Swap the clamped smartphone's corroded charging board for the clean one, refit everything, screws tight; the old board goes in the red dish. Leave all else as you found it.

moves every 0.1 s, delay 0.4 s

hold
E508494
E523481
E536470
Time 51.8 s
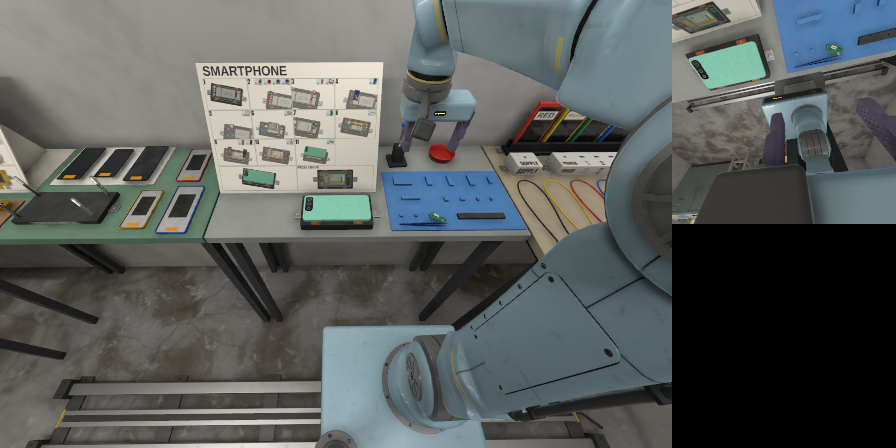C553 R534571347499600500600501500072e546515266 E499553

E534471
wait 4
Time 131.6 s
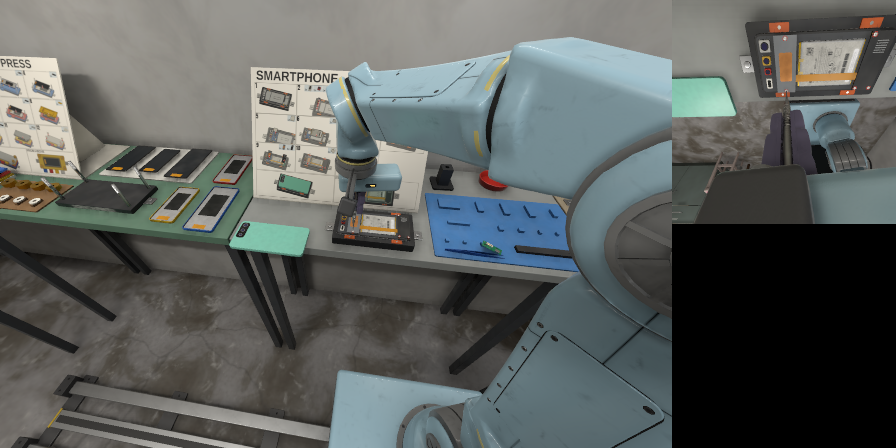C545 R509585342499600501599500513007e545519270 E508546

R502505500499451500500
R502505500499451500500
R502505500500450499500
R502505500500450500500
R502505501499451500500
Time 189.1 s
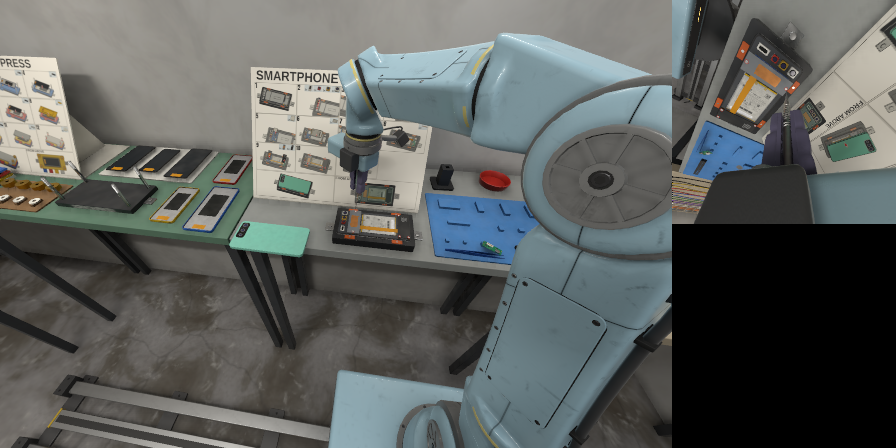C545 R513584357499600500449500586007e548522285 E508546

R498500500500548500500
R499500501500548500500
R499501502500549500500
R499500501500548500500
R499500502500549500500
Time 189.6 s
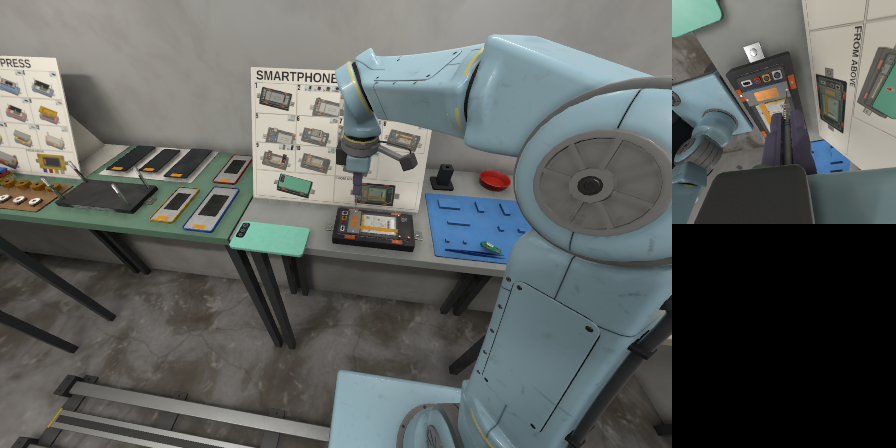C545 R512584357499600501537500593007e546522283 E508546

R499500501500548500500
R500501502500549500500
R499500502500551499500
R500500502500551500500
R501500502500550500500
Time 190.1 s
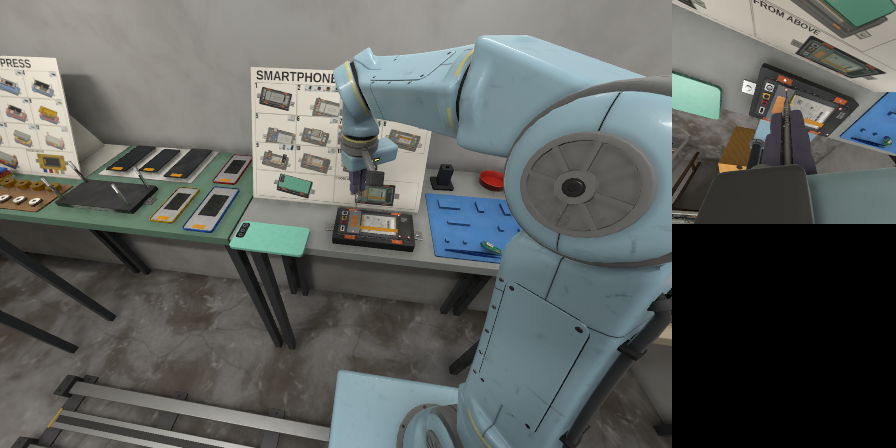C545 R511584357500600501597500526007e544522283 E508546

R501500501500551500500
R501500500501551500500
R501500500501551500500
R501500501500551500500
R501500501500551500500
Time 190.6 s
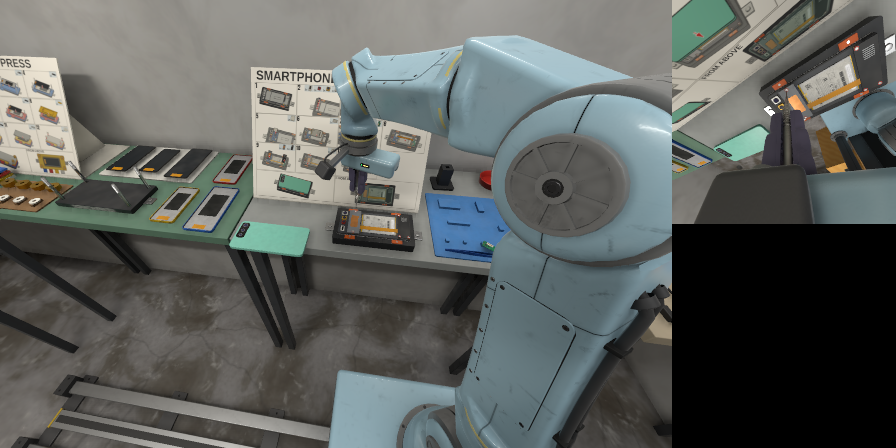C545 R512584358501600500577500436007e542522284 E508546

R502500500501551500500
R502500500501542500500
R501502500500516500500
R500504500500495500500
R499505500500486500500
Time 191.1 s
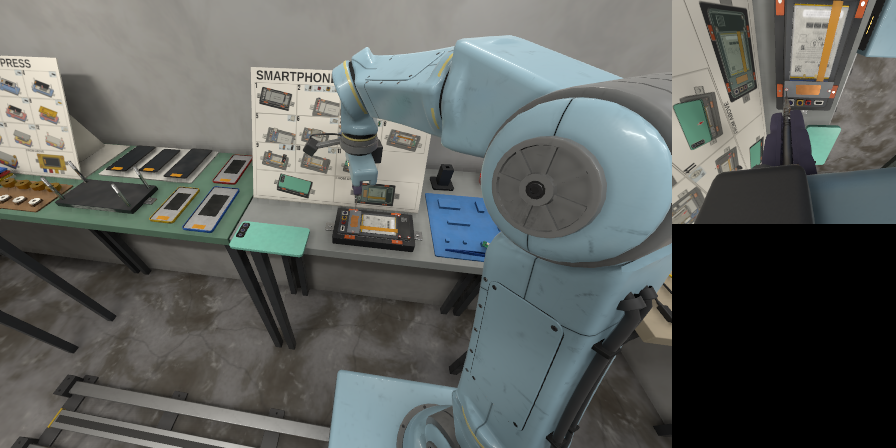C545 R512584359501600500500500400007e541522284 E508546

R499505500500478500500
R499505500499464500500
R498505500499453500500
R498505500499450500500
R498505499499448500500
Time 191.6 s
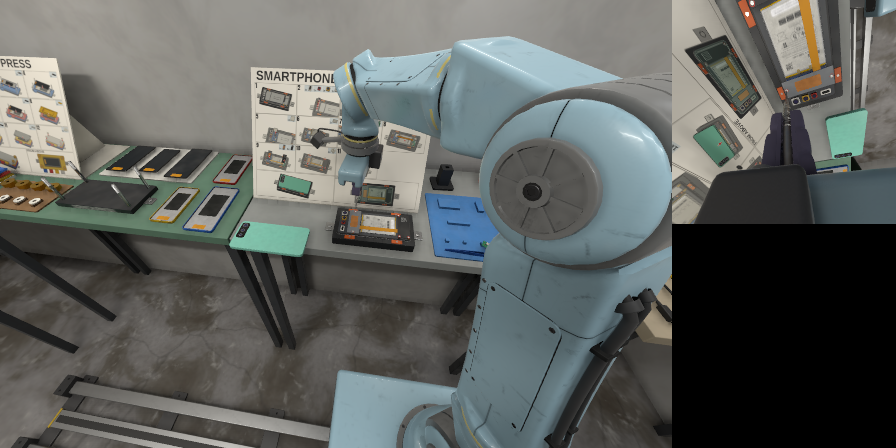C545 R512585359501600501479501402007e540522283 E508546

R499505499499449500500
R499505499499449500500
R499505499499448500500
R499505498500449499500
R500505498500449500500
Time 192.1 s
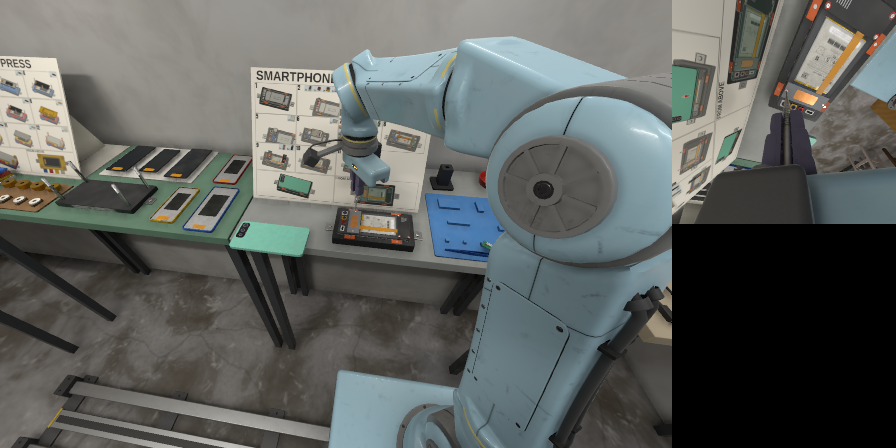C545 R512585359500600501554501416007e542522284 E508546

R500505499499449500500
R500505499499450500500e507501504
R501505498500449500500
R501505498500449500500
R501505499499448499500
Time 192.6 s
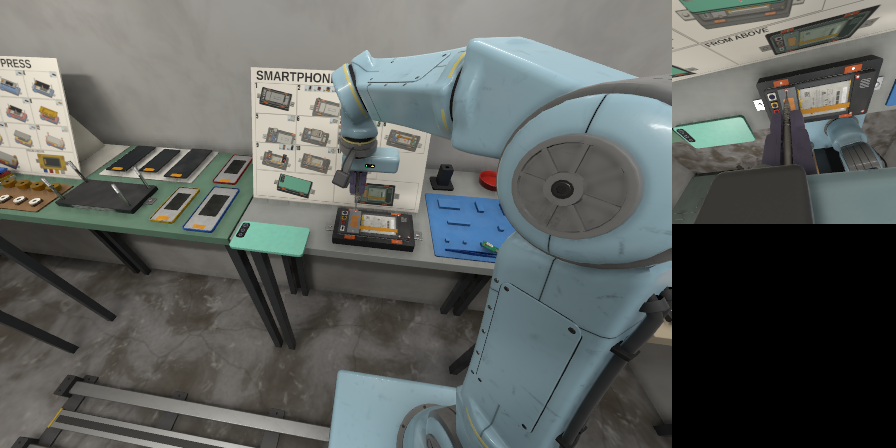C545 R511585358500600502600500496007e544522283 E508546

R502505500499449500500
R501505500499450500500
R502505500500450500500
R502505501499449500500
R501505501499448500500
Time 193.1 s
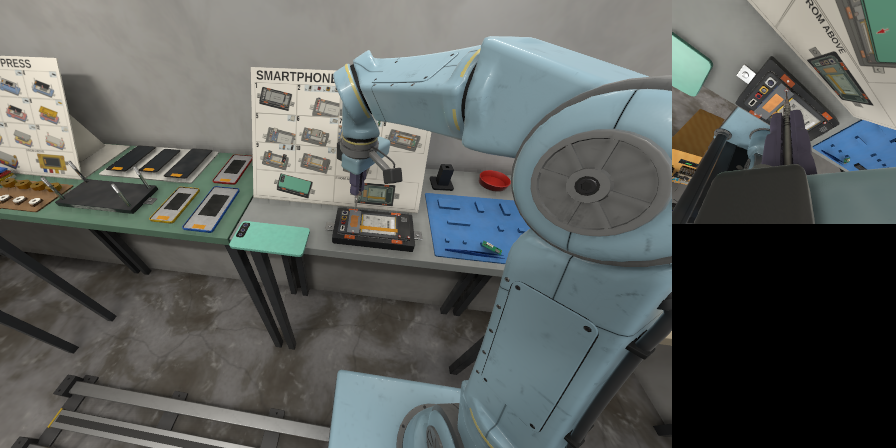C545 R512585357500600501561499580007e546522284 E508546

R501505501499449500500
R502505501500449501500
R502505502499449501500
R501503502499456500500
R501498501499476500500
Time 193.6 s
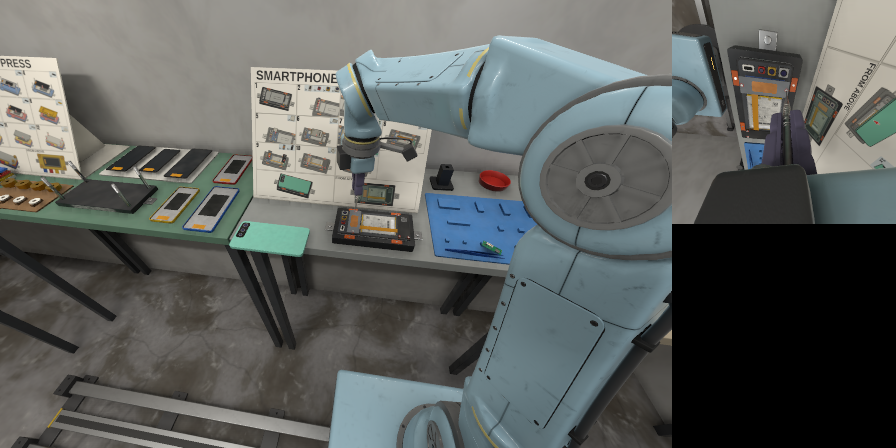C545 R512585357500600500471500596007e548522285 E508546

R501495500
hold
R500498500
hold
hold
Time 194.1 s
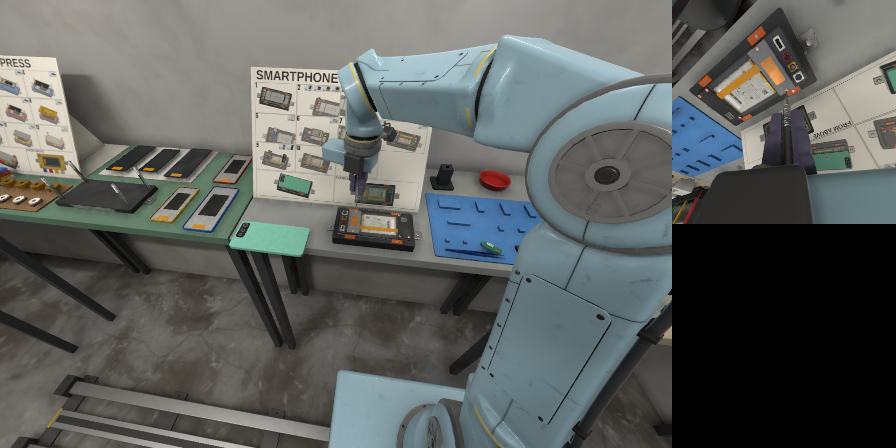C545 R513584357500600499412500547007e551523286 E508546

R499502500500521500500
R498503499501542500500
R498502498501550500500
R499500499500549500500
R499500500500550500500
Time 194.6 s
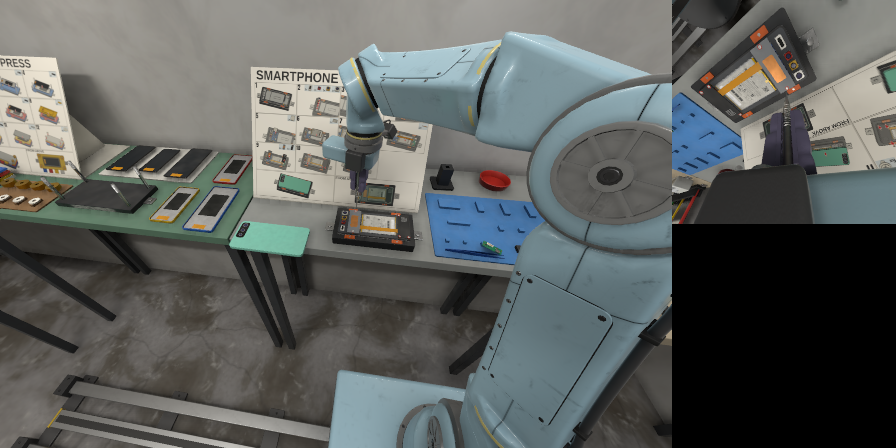C545 R513583357500600499412500547007e551523286 E508546

R498500500500550499500
R498500499500550499500
R498501500501550500500
R498500500501550500500
R499500501500550500500
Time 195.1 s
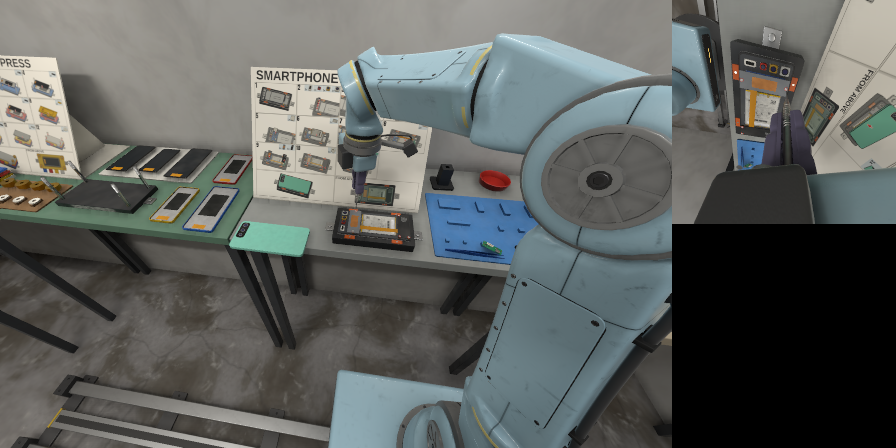C545 R513584357499600500480500598007e548522284 E508546

R499500501500549500500
R499500501500550500500
R499500501500550500500
R499501502500549500500
R500500502500550500500
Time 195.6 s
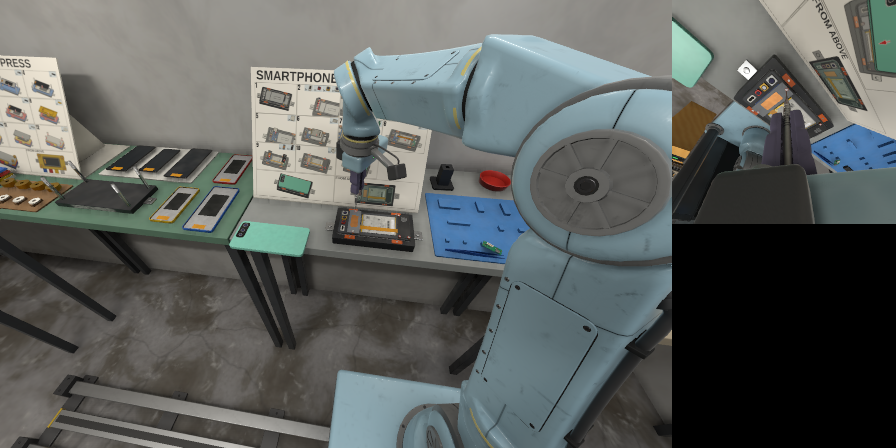C545 R512584357499600501575500566007e546522284 E508546

R500500502500550500500
R500500501500550500500
R501500501500550500500
R501500502500550500500
R501500502500550500500
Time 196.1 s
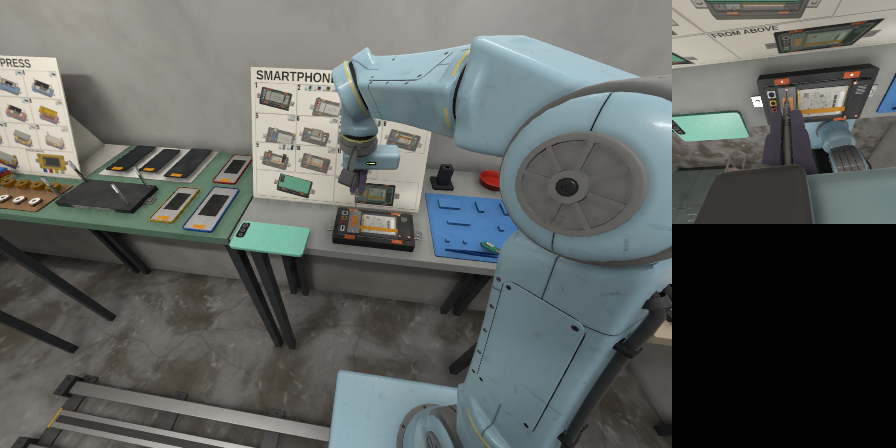C545 R511584358500600501598500478007e544522284 E508546

R502500501500551500500
R502500499501550500500
R501500500501549500500
R501500500500550500500
R502500500500550500500
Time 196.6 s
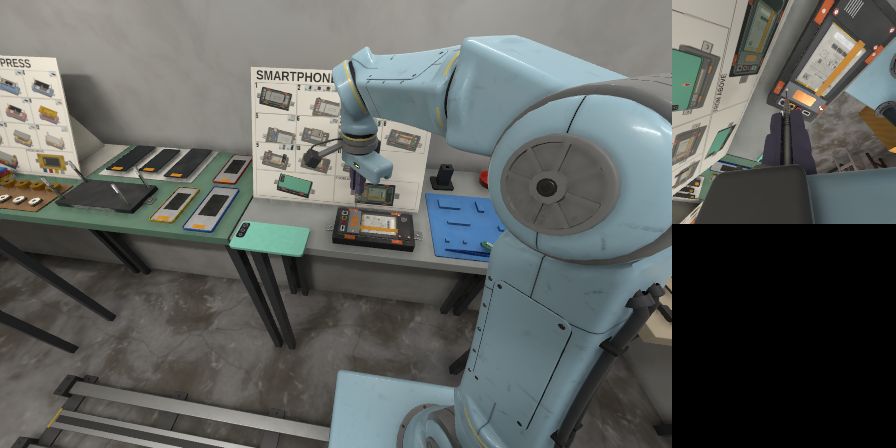C545 R512584359500600500547500412007e542522284 E508546

R502501500500531500500
R500503500500506500500
R500505500500490500500
R499504500500483500500
R499505500500472500500
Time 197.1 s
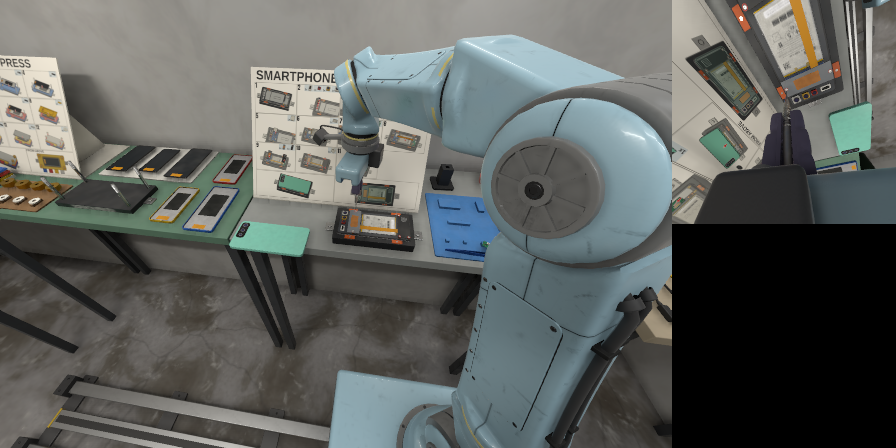C545 R513584359501600499456500410007e541522283 E508546

R499505501499458500500
R498505500499451500500
R498505500499449499500
R498505499500449499500
R499505499499448500500
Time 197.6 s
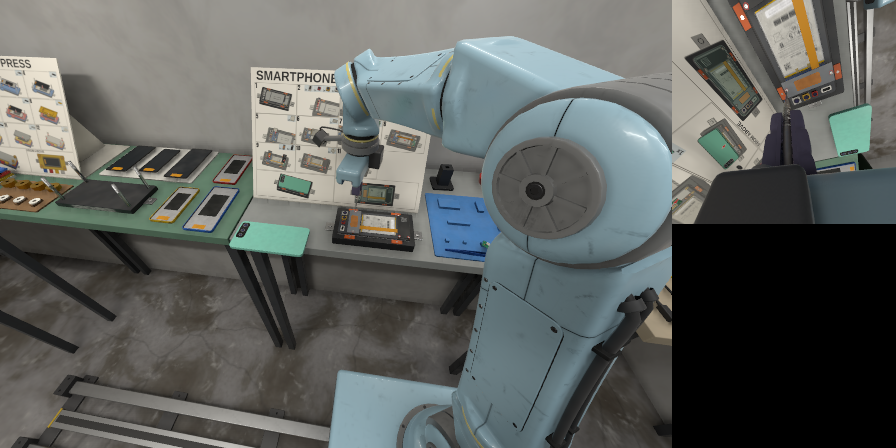C545 R512585359500600500473500404007e541522283 E508546

R499505499499448500500
R498505499499448499500
R499505498500448499500
R500505498500448500500
R500505499499450500500
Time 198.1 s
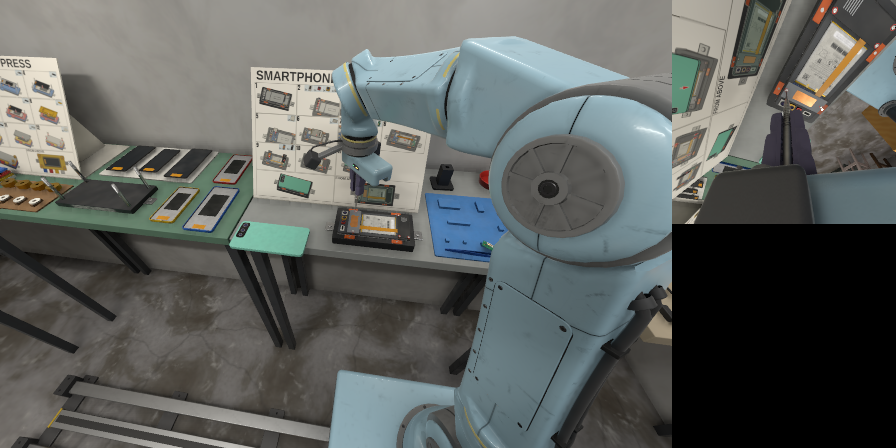C545 R512585358500600501569501427007e543522284 E508546

R501505499499451500500
R501505499499450500500
R501505499500450500500
R501505499500450499500
R501505499500451500500
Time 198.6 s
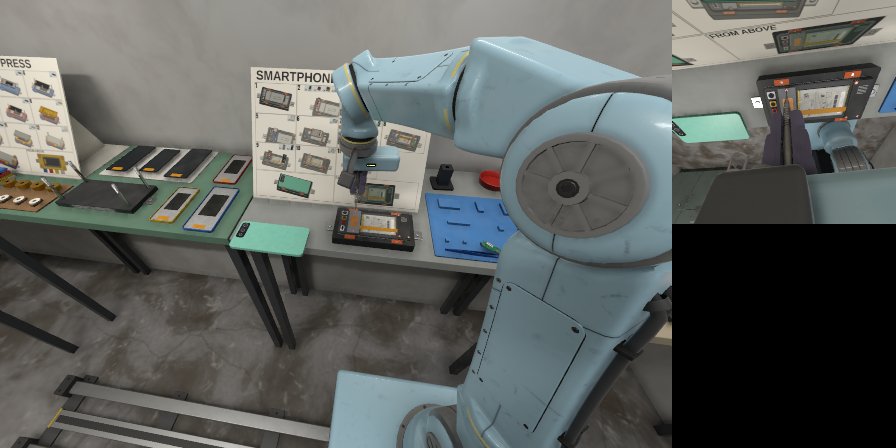C545 R511585358500600501600500505007e544522284 E508546

R501505500499450500500
R501505500499450500500
R501505500499450500500
R501505501499450500500
R502505501499450501500
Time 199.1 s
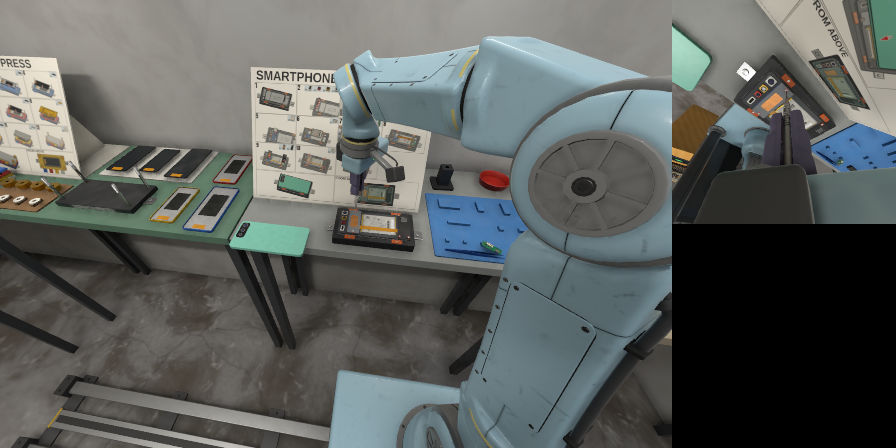C545 R512585357500600501556499583007e546522284 E508546

R502504501499450501500
R502503501500450501500e508501504
R500501501500455500500
R498501502500473500500
R496500503500491500500
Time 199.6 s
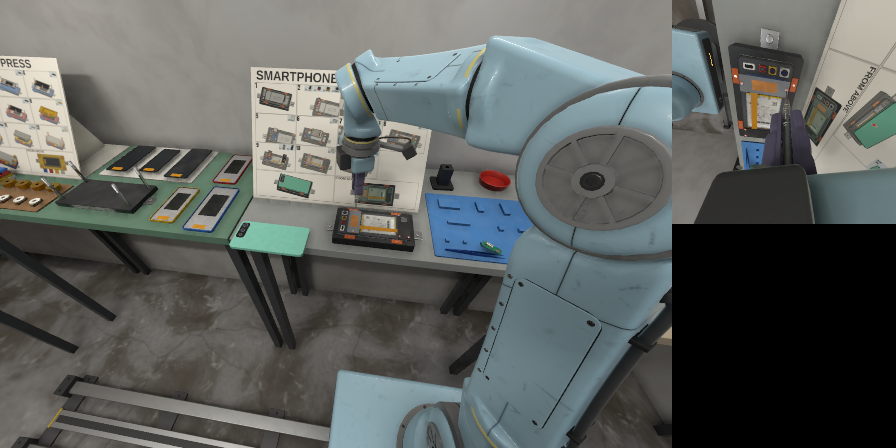C545 R513585357499600500458500591007e548522285 E508546

R497500502
hold
hold
R500500500500504500500
R502498499500522500500
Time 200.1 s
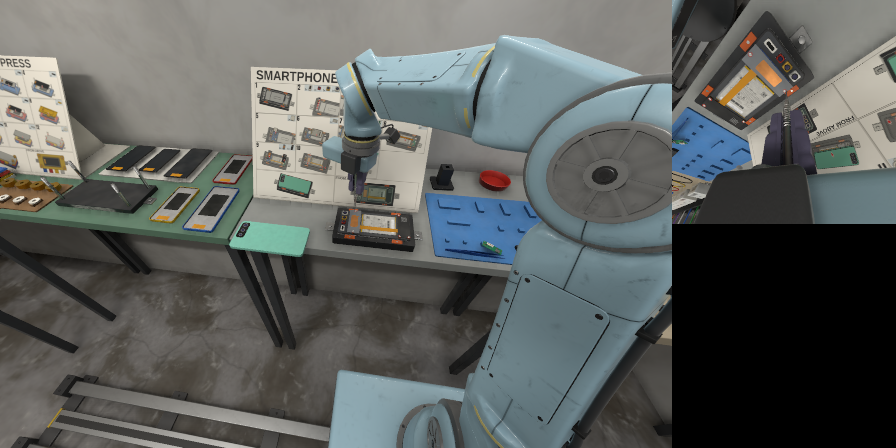C545 R512585358500600500419500559007e550523287 E508546

R503497497500542500500
R502497497500550500500
R500499498500551500500
R499500499500550500500
R499500500500549500500
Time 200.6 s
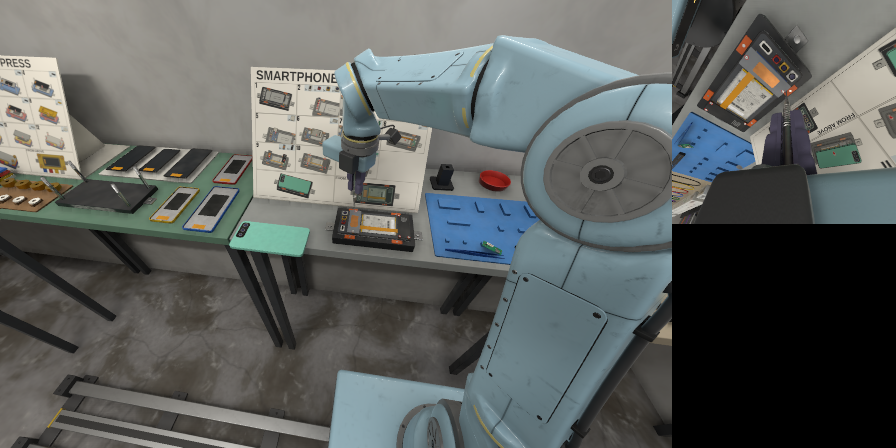C545 R512585358500600500428500569007e550523286 E508546

R498500501500550499500
R497500500500550499500
R498500500501549500500
R499500501501550500500
R499500501500551500500
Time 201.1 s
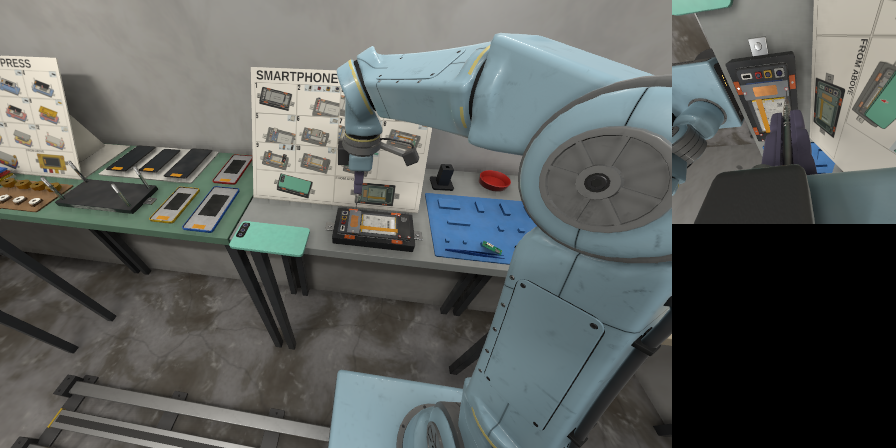C545 R512584357499600500524500597007e547522284 E508546

R499501501500550500500
R500500502500550500500
R500500502500550500500
R500500502500551500500
R500500501500550500500
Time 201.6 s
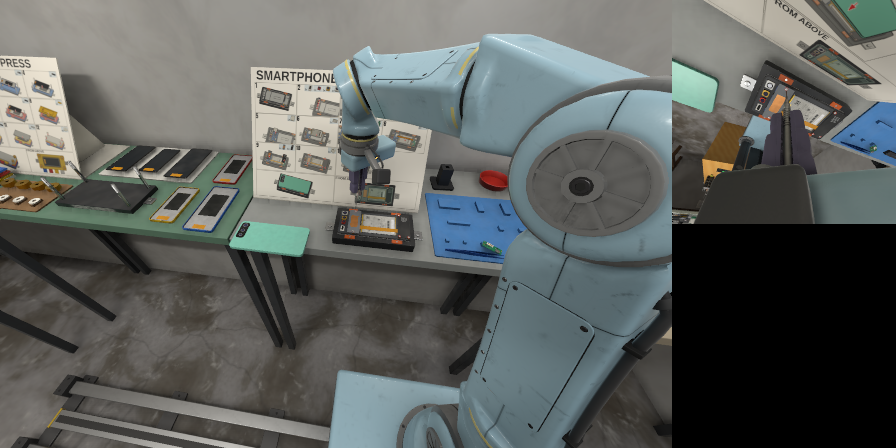C545 R512584357500600501593500536007e545522283 E508546

R500500501500550500500
R501500502500550500500
R502500502500550500500
R501501500501550500500
R501500500501549500500
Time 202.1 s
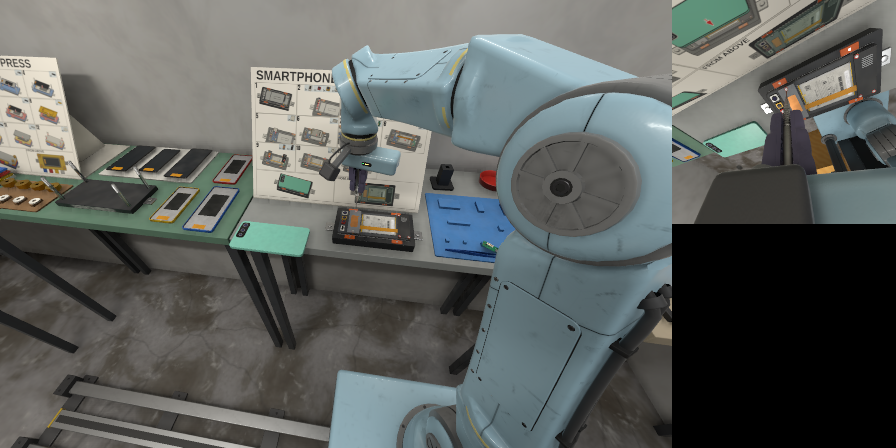C545 R511584358500600500584500445007e543522284 E508546

R502500501500550500500
R502500500500550500500
R501500499501550500500
R501501499501548500500
R501503500500529500500
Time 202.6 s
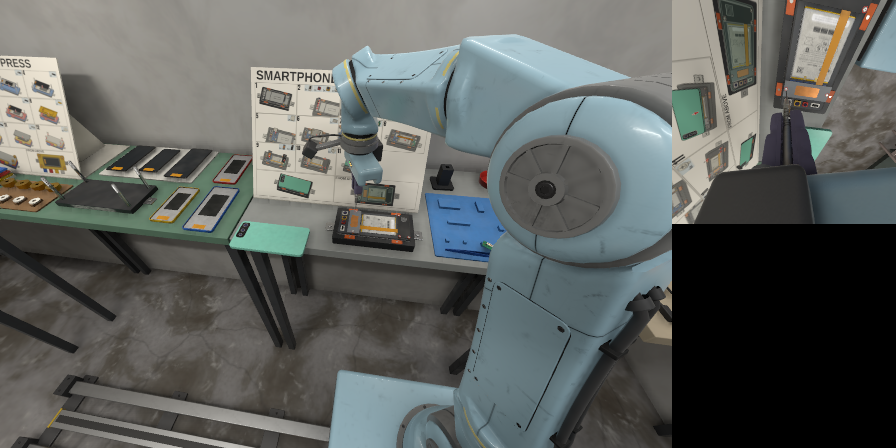C545 R512584359501600500513500401007e542522284 E508546

R501504500500504500500
R500504500500489500500
R499504500500483500500
R499505501499471500500
R499505501499458500500
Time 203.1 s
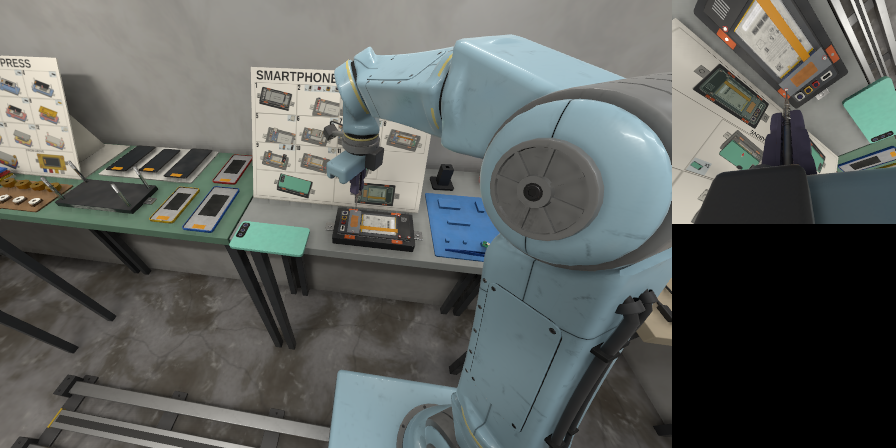C545 R513585359501600500436500423007e540522283 E508546

R498505501499451500500
R498505500500449500500
R498505499500448500500
R498505500499449500500
R498505499499449499500
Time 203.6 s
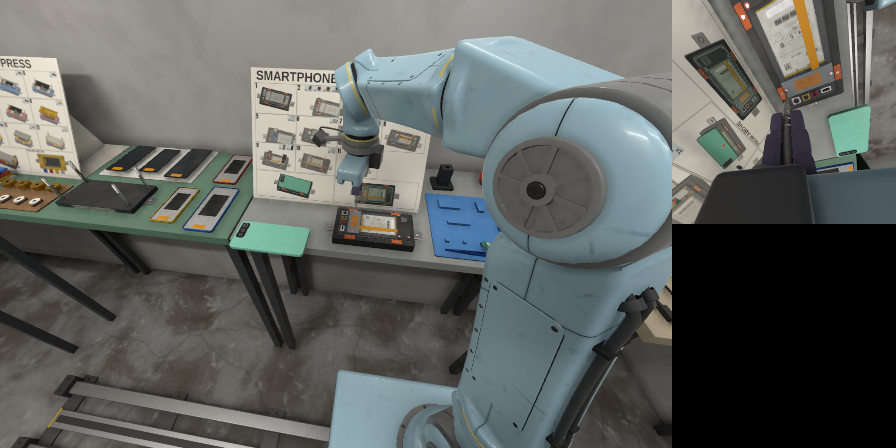C545 R512585359500600500485500401007e541522284 E508546

R498505499499448499500
R499505498500449500500
R499505499499449500500
R500505499499448500500
R500505499499448500500
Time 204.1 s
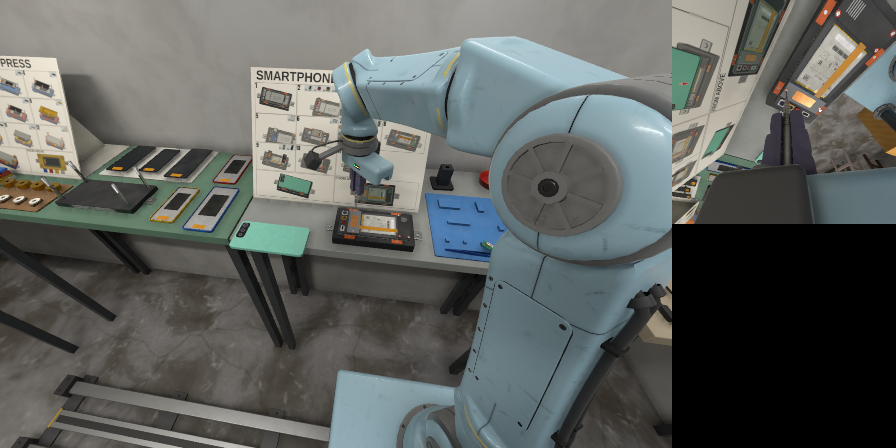C545 R511585358501600501572500431007e543522284 E508546

R500505498500449500500
R501505498500449500500
R501505499499449500500
R501505499499449500500
R501505500499449500500
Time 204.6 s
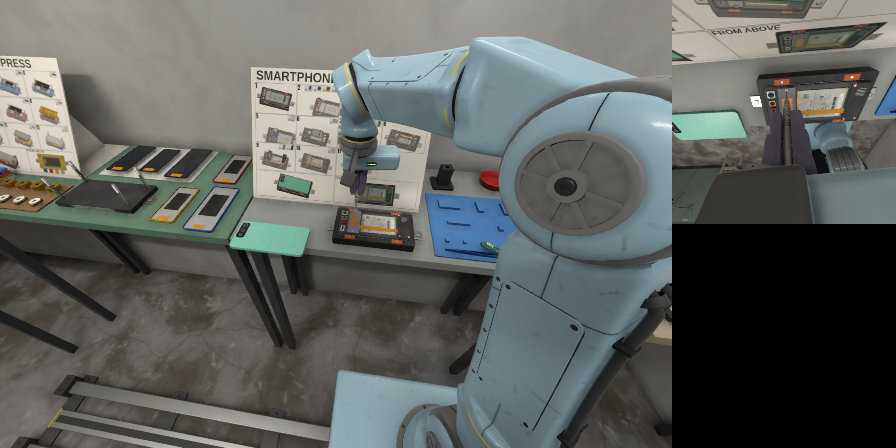C545 R511585358500600501600500509007e544522284 E508546

R502505500499449500500
R502504499500449500500
R502503500500450500500
R501501501499455500500
R500500504499472500500
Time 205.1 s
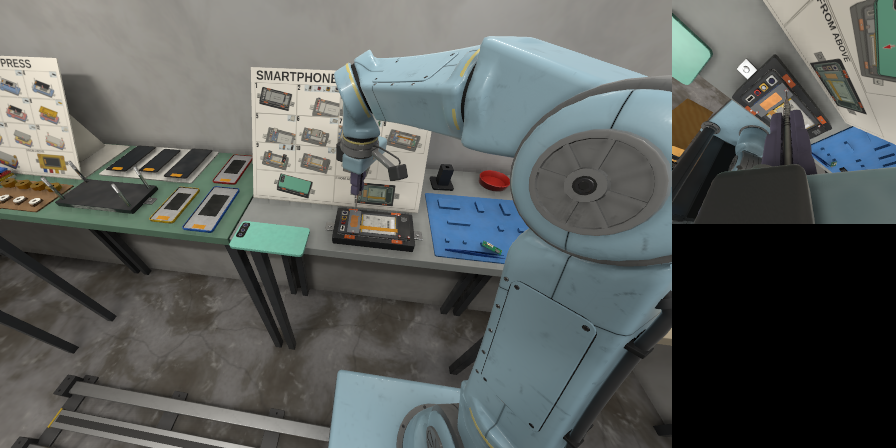C545 R512585357499600500541500591007e547522284 E508546

R499500505
hold
R500499501
hold
hold
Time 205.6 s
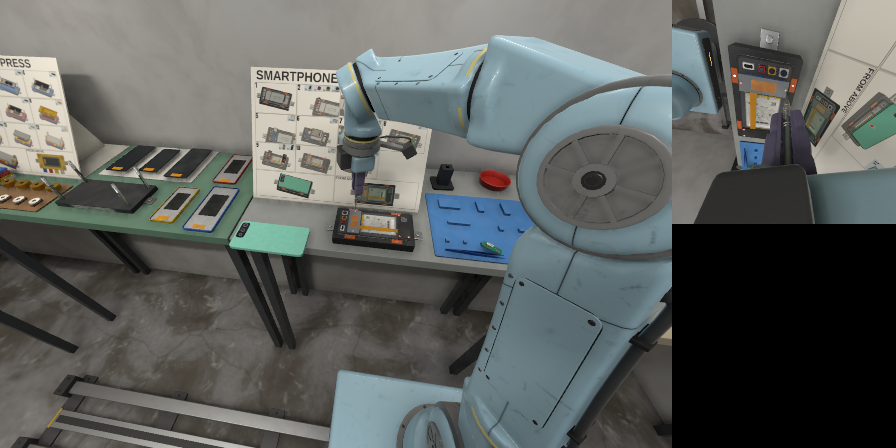C545 R512585358499600500471500596007e548523286 E508546

R500498500500517500500
R501496500500534500500
R505496499500539500500
R510498498500539500500
R515500496500540500500
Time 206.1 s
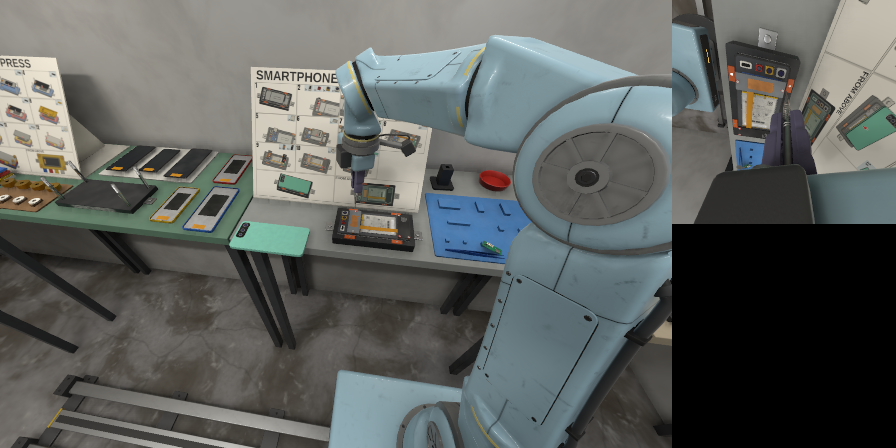C545 R512585358499600500471500596007e548523286 E508546

R518500496501540499500
R522500496500540499500
R524500496500539500500
R525501496500540500500
R524500496500540500500
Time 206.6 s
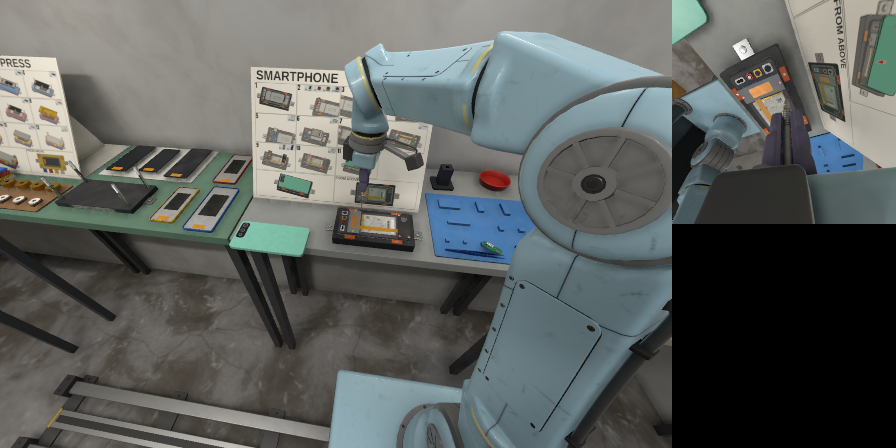C545 R516583357499600500540500592007e548522283 E508546

R521500497500540500500
R518500498500540499500
R513500498500539499500
R510502499500537500500
R505502500500523500500
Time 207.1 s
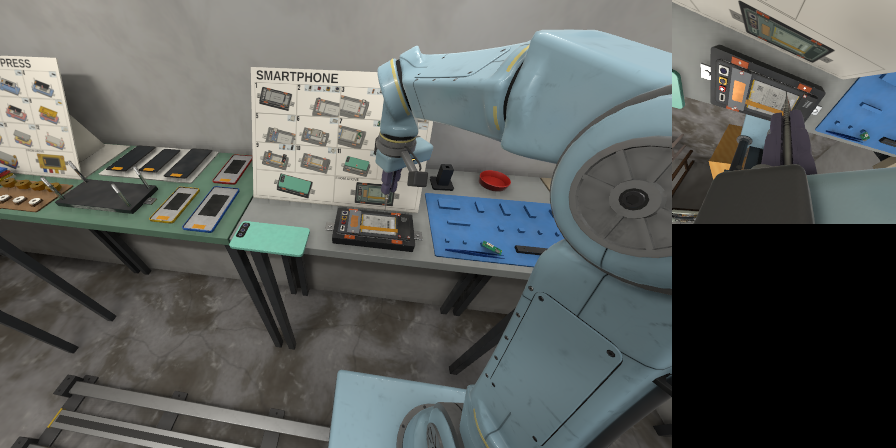C545 R529583355499600501593500538007e549520277 E508546

R502501500500508500500
hold
hold
R499501501500520500500
R499502502500540500500
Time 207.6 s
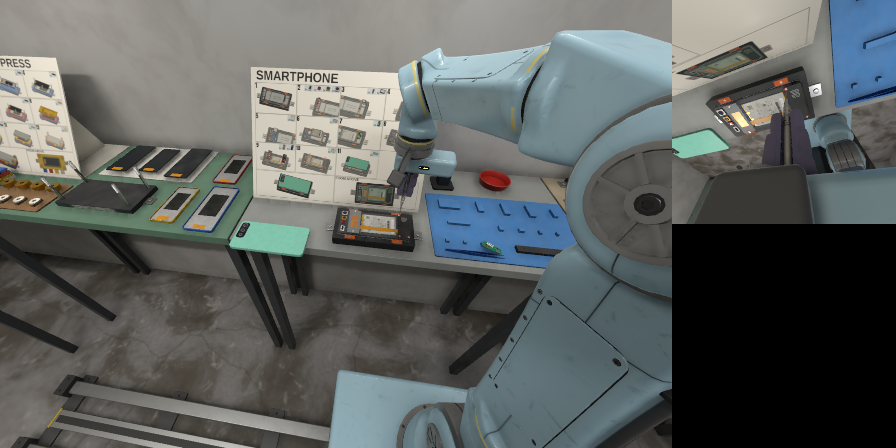C545 R536584354500600501596500473007e550520275 E508546

R500502502500548500500
R501501501500550500500
R501500500501550500500
R502500500501550500500
R502500501500550500500
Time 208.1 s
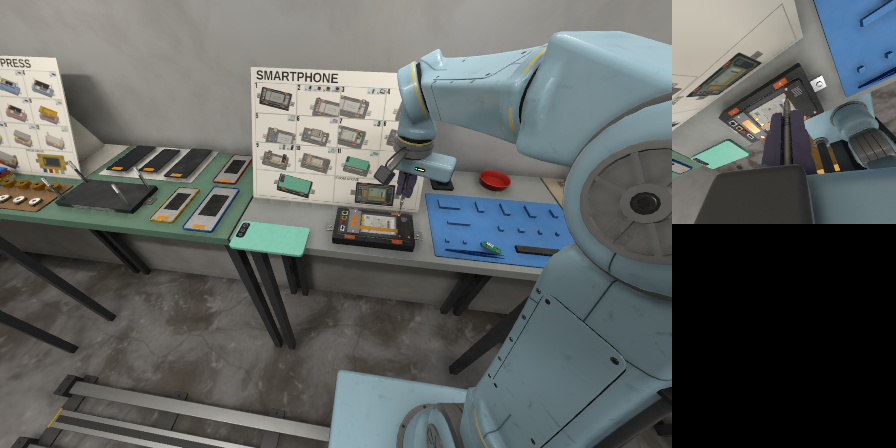C545 R536584355501600500578500438007e549520276 E508546

R501500501500550500500
R501500500500549500500
R502500499500547500500
R501502500500527500500
R500504500501503500500
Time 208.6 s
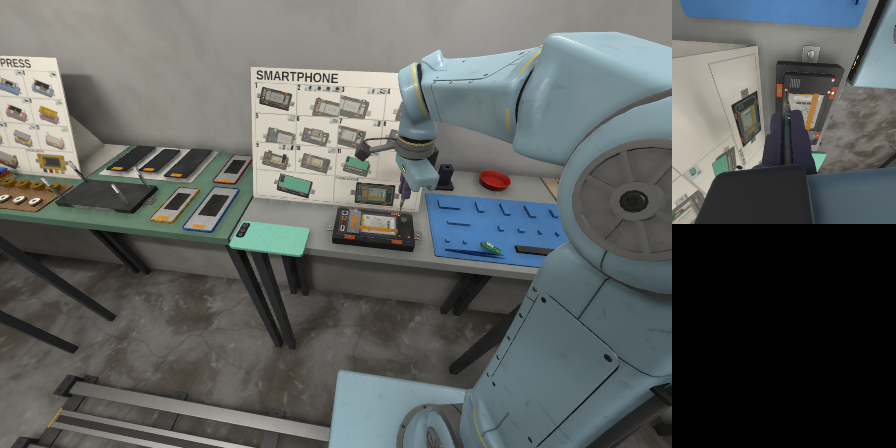C545 R537584355501600500503500400007e549520276 E508546

R499504500501488500500
R499505500500481500500
R499505500499469500500
R499505500499457500500
R498505500499451500500
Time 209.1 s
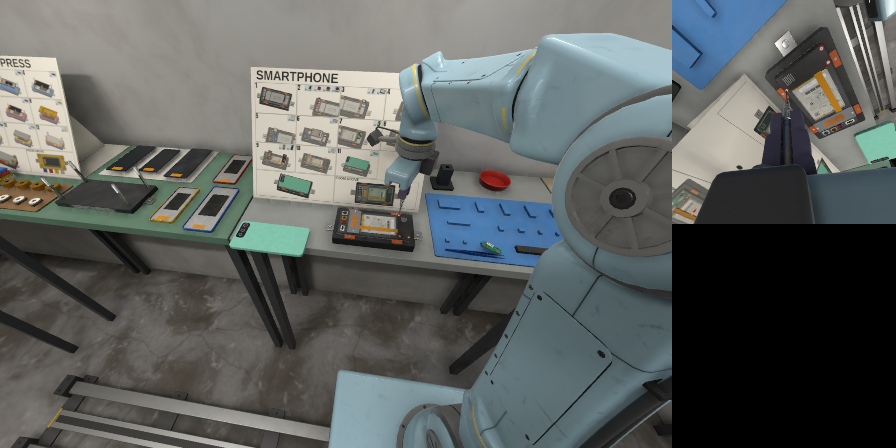C545 R537585355501600500447500415007e548520276 E508546

R498505500499450500500
R499505499499450500500
R499505499499448500500
R498505499499448499500
R499505499499449499500
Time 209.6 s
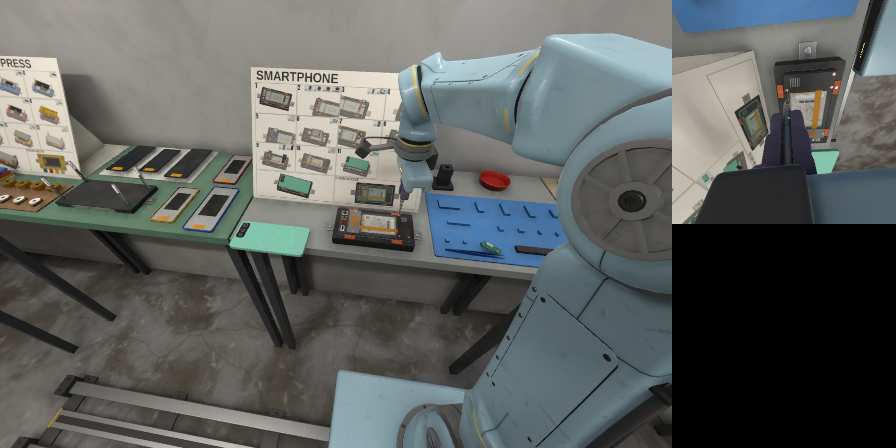C545 R536585355501600501517501401007e549520276 E508546

R499505499499449500500
R500505498499450500500
R500505498499451500500
R500505498499451500500
R501505499499451500500
